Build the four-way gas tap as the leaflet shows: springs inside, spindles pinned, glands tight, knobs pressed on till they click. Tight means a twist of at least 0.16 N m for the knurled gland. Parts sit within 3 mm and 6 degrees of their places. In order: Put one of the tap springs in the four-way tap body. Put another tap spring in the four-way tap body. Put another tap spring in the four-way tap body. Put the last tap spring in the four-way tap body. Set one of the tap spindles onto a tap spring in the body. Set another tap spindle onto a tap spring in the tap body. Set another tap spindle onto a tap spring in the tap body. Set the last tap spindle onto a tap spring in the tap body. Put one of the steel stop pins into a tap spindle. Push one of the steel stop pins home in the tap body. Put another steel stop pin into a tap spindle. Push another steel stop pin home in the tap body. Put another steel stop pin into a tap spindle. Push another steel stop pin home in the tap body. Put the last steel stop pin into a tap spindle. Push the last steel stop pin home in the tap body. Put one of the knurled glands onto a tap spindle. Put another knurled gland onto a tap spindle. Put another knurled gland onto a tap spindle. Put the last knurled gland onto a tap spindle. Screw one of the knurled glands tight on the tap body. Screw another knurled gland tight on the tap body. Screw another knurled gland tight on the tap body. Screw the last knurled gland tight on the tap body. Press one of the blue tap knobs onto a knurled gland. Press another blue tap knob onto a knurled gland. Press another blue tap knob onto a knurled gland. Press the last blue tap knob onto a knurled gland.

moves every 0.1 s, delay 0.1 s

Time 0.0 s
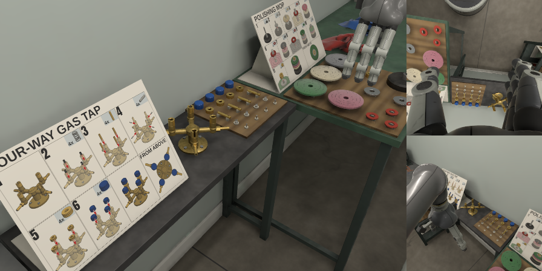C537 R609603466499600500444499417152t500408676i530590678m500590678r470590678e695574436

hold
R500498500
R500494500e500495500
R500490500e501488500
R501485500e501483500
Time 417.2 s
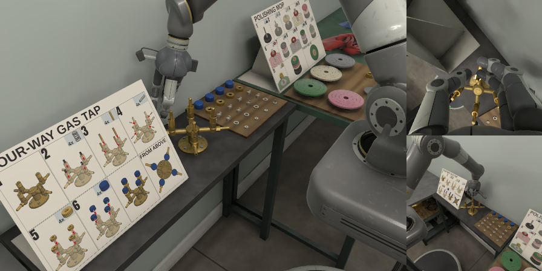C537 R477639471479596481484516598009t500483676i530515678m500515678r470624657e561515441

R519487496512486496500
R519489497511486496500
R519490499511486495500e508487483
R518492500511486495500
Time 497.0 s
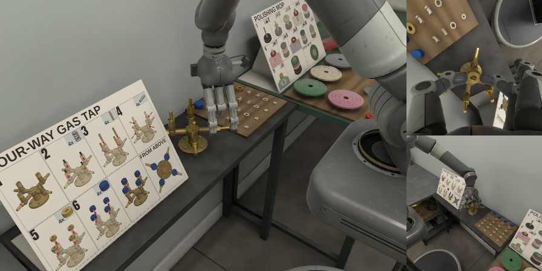C537 R511647476499600500527500404024t500474658i530595676m500521660r470595676e533516402

R500503500
R500504500
R500504500
R500503500
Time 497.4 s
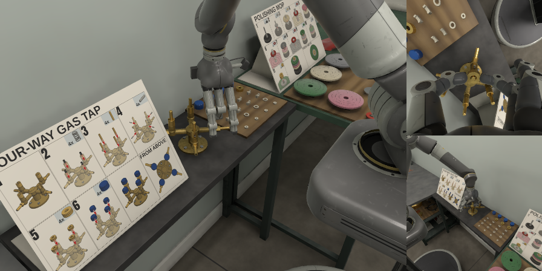C537 R511649476499600500528500404024t500474658i530595676m500521660r470595676e533517403

R500503500
R500503500
R499503500
hold
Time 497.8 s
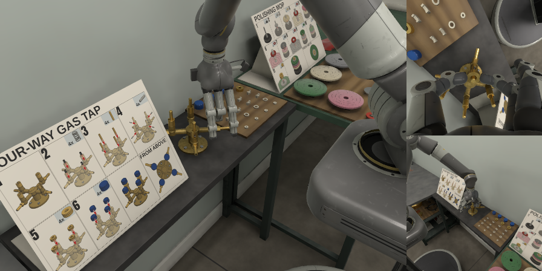C537 R511650476499600500527500404024t500474658i530595676m500521660r470595676e532517403

hold
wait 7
R501501500
hold
R501501500
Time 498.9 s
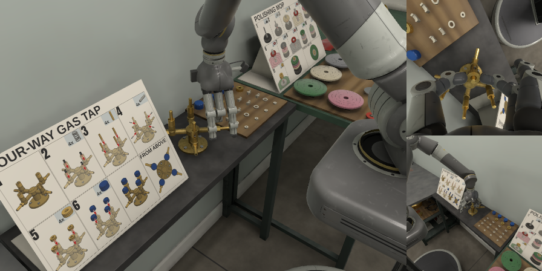C537 R511651476499600500527500404024t500474658i530595676m500521660r470595676e532518403

R500502499
R500502499
R500502500
hold
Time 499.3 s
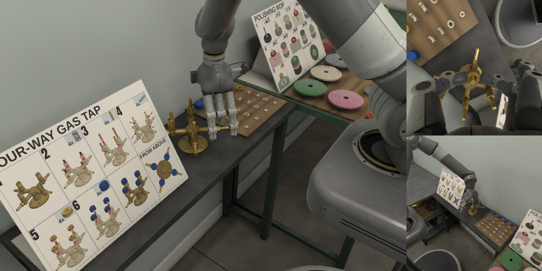C537 R511652475499600500527500404024t500474658i530595676m500521660r470595676e531518404

R500501500
R500502500
R501502500
R500502500
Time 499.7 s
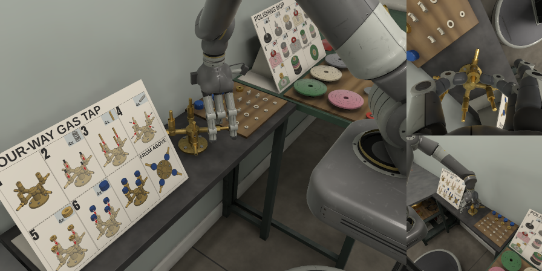C537 R511653475499600500528500404024t500474658i530595676m500521660r470595676e531518404

R500500500
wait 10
Rt500504499m500494498
Rt500501499m500498499
Rt500499500m500501500
Rt500498500m500502500
Rt500497500m500503500
Rt500496500m500503500
hold
Rt500499500i500510495m500503500r500510495
Rt500501500i500517491r500519489
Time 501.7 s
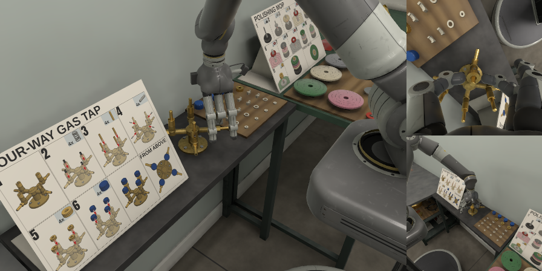C537 R511653475499600500527500404032t500470658i530595676m500525660r470595676e531518404

Ri500520488r500520488
Ri500516489r500519487
Ri500514489
R500501500i500510492r500508493
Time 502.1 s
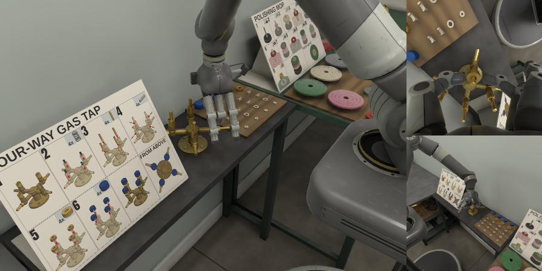C537 R511653475499600500527500404033t500471658i530615664m500527660r470618662e531518404

R500502500r500504496
R500503500i500504497r500503498
hold
hold
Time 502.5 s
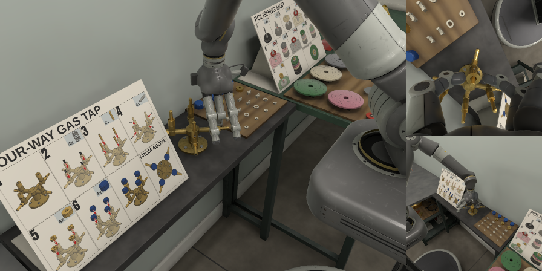C537 R511654475499600500528500404033t500471658i530624657m500527660r470625657e531519404

hold
Rt500505500m500495500
hold
Rm500495500
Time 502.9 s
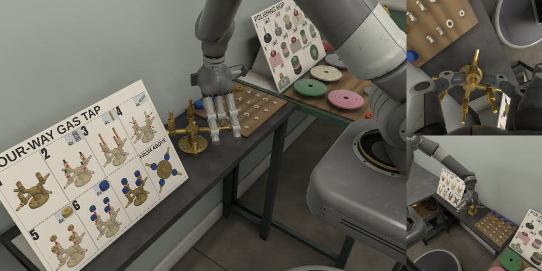C537 R511654476499600500527500404028t500473658i530625657m500524660r470625657e531519404

Rt500498500m500495500
Rt500499499m500498499
Rt500501499i500496504m500496498r500498502
Rt500504498i500493506m500495497r500493506
Ri500493506r500492507
Rt500504499i500492506m500494498r500492507
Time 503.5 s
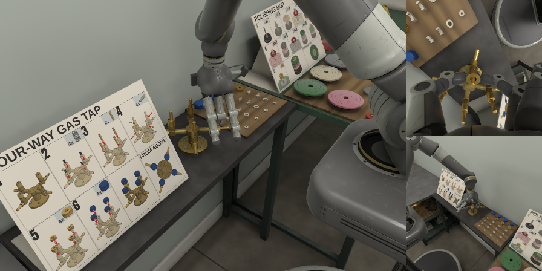C537 R511654475499600500527500404025t500473657i530621661m500521660r470621660e531519404

Rt500504499i500492506r500492506
Ri500492506r500492506
Ri500492505r500493505
Ri500492505r500494504
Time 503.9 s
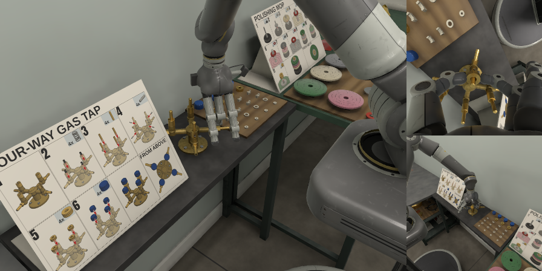C537 R511654475499600500527500404024t500473658i530612667m500521660r470612668e531519404

Ri500492505r500497502
Ri500492505r500498501
Ri500493504r500498501
hold
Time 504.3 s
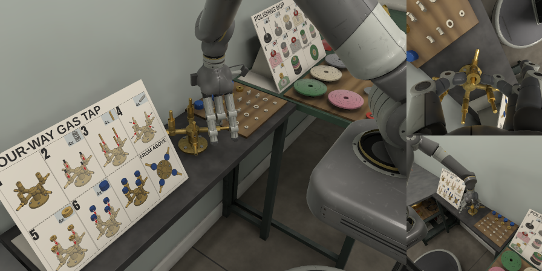C537 R511654475499600500527500404024t500473658i530602673m500521660r470607671e531519404

Rr500497502
Ri500498501r500496502
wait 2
Ri500499500r500498501
Rr500497501
hold
Ri500497501r500497501
Rr500496501
hold
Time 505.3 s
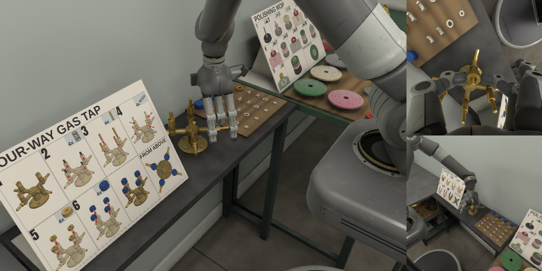C537 R511654475499600500527500404024t500473658i530595676m500521660r470595676e531519404

hold
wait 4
R500500500500503500500
R500500500500509500500
R500500500500513500500
